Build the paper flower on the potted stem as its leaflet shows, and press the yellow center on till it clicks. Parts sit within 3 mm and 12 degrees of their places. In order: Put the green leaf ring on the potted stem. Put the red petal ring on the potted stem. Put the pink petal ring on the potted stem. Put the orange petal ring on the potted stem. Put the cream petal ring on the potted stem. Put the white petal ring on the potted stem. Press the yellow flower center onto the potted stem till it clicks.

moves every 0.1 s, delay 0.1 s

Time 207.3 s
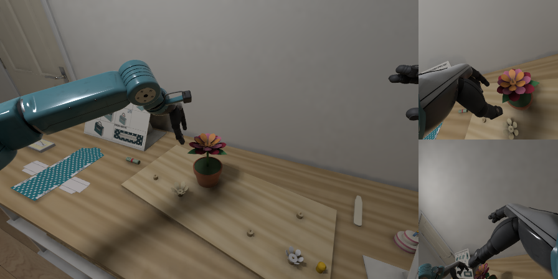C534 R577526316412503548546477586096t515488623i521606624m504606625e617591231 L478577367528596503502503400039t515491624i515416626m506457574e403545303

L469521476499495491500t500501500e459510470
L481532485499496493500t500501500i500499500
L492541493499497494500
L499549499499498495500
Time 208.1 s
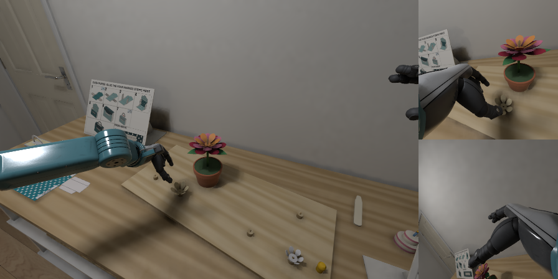C534 R576526316412503548546477586096t515488623i521606624m504606625e617591231 L471608362543590505510500401040t515491624i515415626m506456574e391558294

L503530501500499498500
L502516501
hold
hold
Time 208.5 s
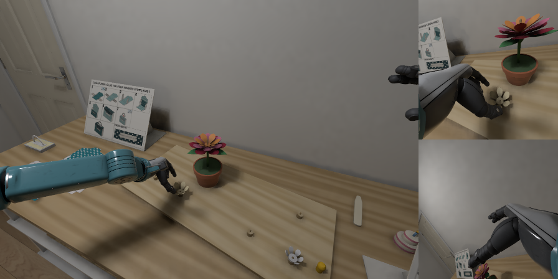C534 R577526316412503548546477586096t515488623i521606624m504606625e617591231 L472619362545589505511500401040t515491624i515416626m506456574e393563295

hold
L504504501
L507508502
L509513502
L508517502
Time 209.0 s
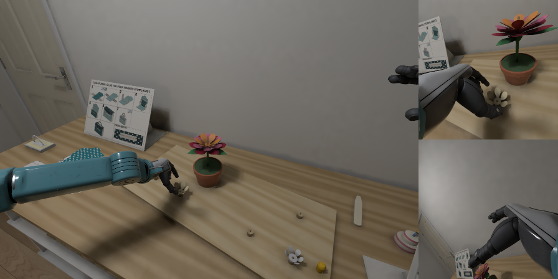C534 R577526316412503548546477586096t515488623i521606624m504606625e617591231 L474621363545589505511500401040t515491624i515415626m506456574e395564295

L506517501
L502516501
L500511500
L500507500
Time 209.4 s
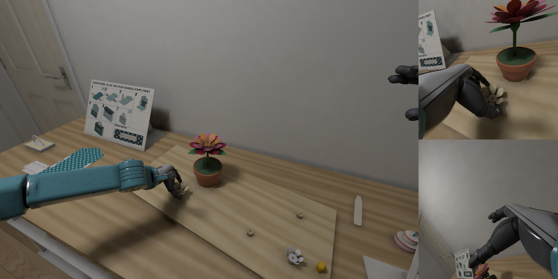C534 R576526316412503548546477586096t515488623i521606624m504606625e617591231 L476628363545589505511500401040t515491624i515415626m506456574e398568296

L500503500
hold
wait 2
Lt500495500i500505500
Lt500490500i500510500
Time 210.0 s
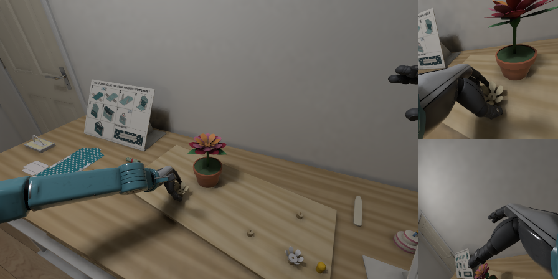C534 R577526316412503548546477586096t515488623i521606624m504606625e617591231 L476630363545589505511500401040t515491624i515416626m506456574e398569296

Lt500496500i500504500m500500499
Lt500501500i500501500m500500501
Lt500497500i500503500m500500501
Lt500497500m500500501
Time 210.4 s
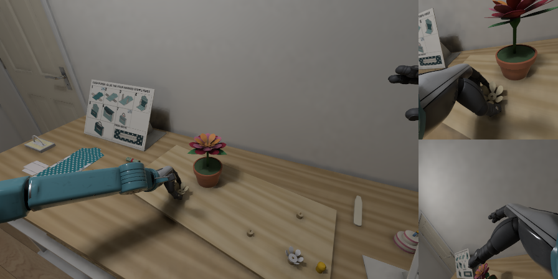C534 R577526316412503548546477586096t515488623i521606624m504606625e617591231 L476630363545589505511500401032t515486625i515421626m506457574e398569296

Lt500496500
Li500503500m500500499
Lt500496499i500505499m500500497
Lt500499500i500502500m500500499
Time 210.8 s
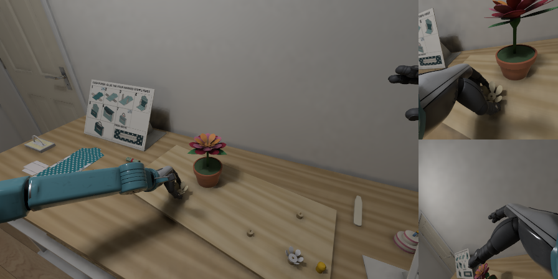C534 R577526316412503548546477586096t515488623i521606624m504606625e617591231 L476630363545589505511500401026t515482625i515426626m506457574e398569296

Lt500496499i500504499m500500499
Lt500498500m500500498
L500499500
L500497500t500499500i500501500
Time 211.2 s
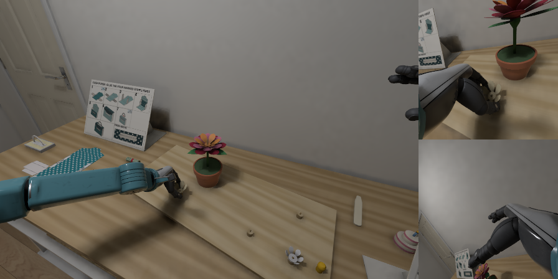C534 R577526316412503548546477586096t515488623i521606624m504606625e617591231 L476630363545589505511500401023t515480624i515429625m506457572e398569296

L500495500t500499500
L500494500
L499492499m500500501
L497490498t500499500i500501500
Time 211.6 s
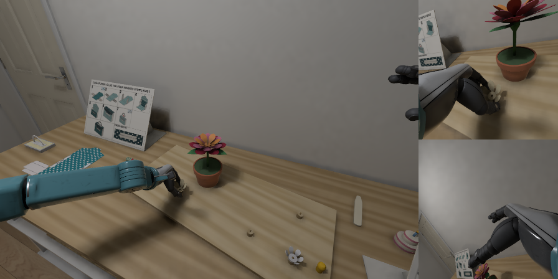C534 R577526316412503548546477586096t515488623i521606624m504606625e617591231 L476627363545589505511500401023t515481624i515428625m506457571e398568296

L494487496
L491485493t500499500
L491488493t501500500i500501500m500500501
L495494496t501500500
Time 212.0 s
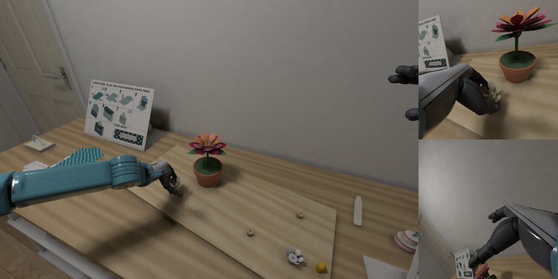C534 R577526316412503548546477586096t515488623i521606624m504606625e617591231 L473622361545589505511500401023t515481624i515428625m506457572e394566295

Lt499500500
Lt499500500
hold
L500497500i500501500
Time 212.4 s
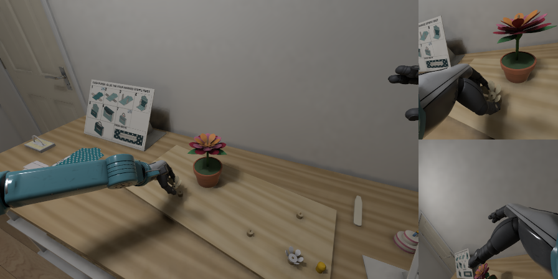C534 R577526316412503548546477586096t515488623i521606624m504606625e617591231 L472621360545589505511500401024t515481624i515428625m506457572e393565294

L499492499500499501500e500493502
L498483499500498502500
L498473498499497502500
L497463497498495503500
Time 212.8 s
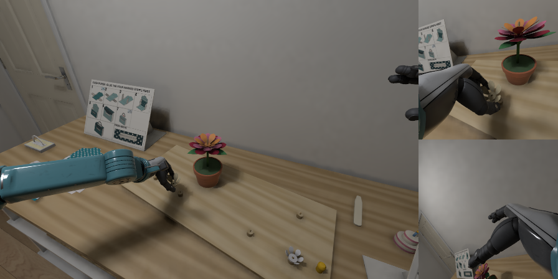C534 R576526316412503548546477586096t515488623i521606624m504606625e617591231 L472616360543590506513500401024t515481624i515428625m506457572e393562294

L496455496498494503500
L496452496499494504500
L496452496499494504500e501479504
L500456499498494504500e506479508
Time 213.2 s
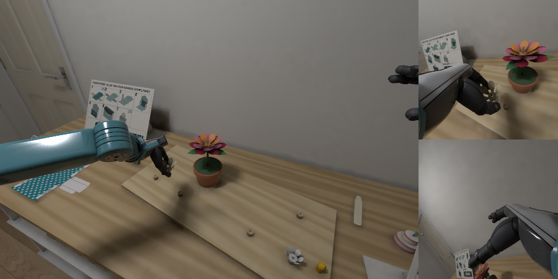C534 R577526316412503548546477586096t515488623i521606624m504606625e617591231 L470597359538592508522499402024t515481624i515428625m506457572e392556295

L506463504498494504500
L515473510498494504500
L523482517498494504500
L530490522499495503500
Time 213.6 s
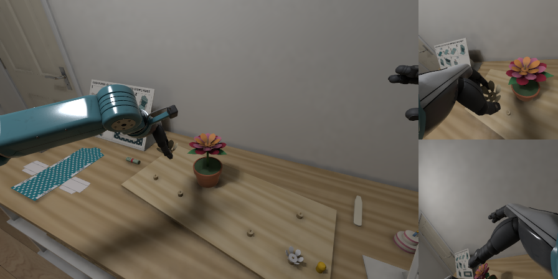C534 R576526316412503548546477586096t515488623i521606624m504606625e617591231 L473583361533594509531498405024t515481624i515428625m506457572e398548300

L534495525499495503500
L536498527499494504500
L537498528500494504500
L535498526500495503500e549492513
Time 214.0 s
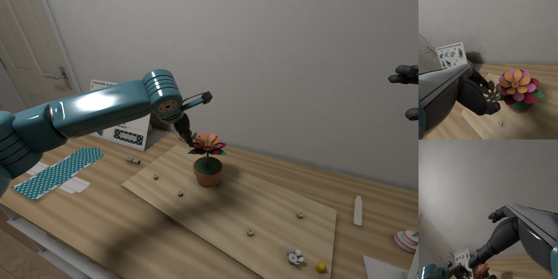C534 R576526316412503548546477586096t515488623i521606624m504606625e617591231 L490581373526596509539498408024t515481624i515428625m506457572e422546312

L530499522500496503500
L523499518500496502500
L516500512
L509500507501499501500
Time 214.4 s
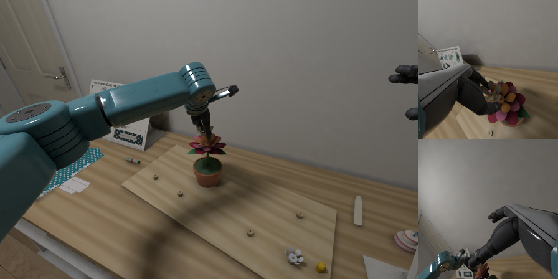C534 R576526316412503548546477586096t515488623i521606624m504606625e617591231 L499580380523597509544498410024t515481624i515428625m506457572e436543314

hold
hold
hold
L500504501500500499500
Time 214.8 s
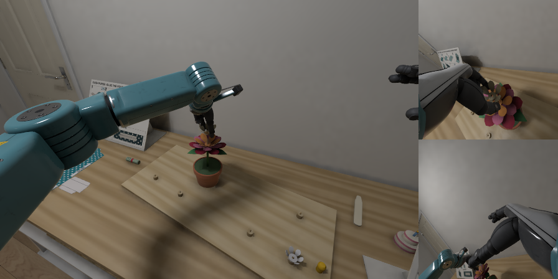C534 R576526316412503548546477586096t515488623i521606624m504606625e617591231 L501580381522597510544499410024t515481624i515428625m506457572e440543314

L500507501t501499500
L500508501500500499500
L500508500
L500507500500500499500t500499500
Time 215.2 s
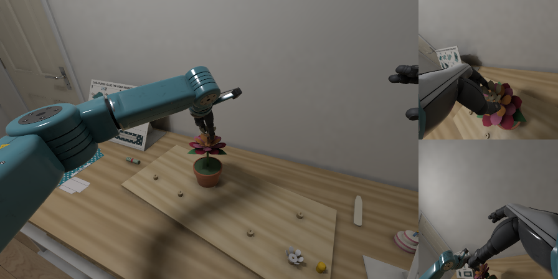C534 R576526316412503548546477586096t515488623i521606624m504606625e617591231 L501583382523597510544498410024t515481624i515428625m506457572e440545314

L500506500
L500504500
L500503500
L500503500
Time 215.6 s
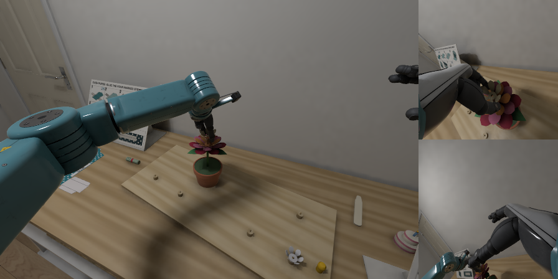C534 R576526316412503548546477586096t515488623i521606624m504606625e617591231 L501585382524597510544498410024t515481624i515428625m506457572e439546314

L500503500
L500503500
L500503500
L500504500
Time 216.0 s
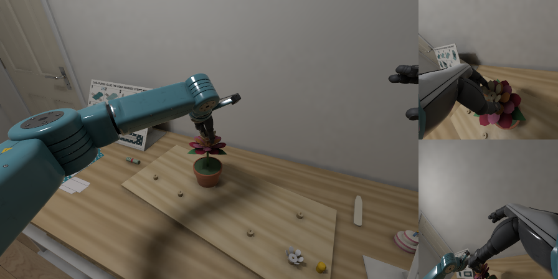C534 R576526316412503548546477586096t515488623i521606624m504606625e617591231 L501587382524597510544498410024t515481624i515428625m506457572e439547314

L500505500
L500504500
hold
hold
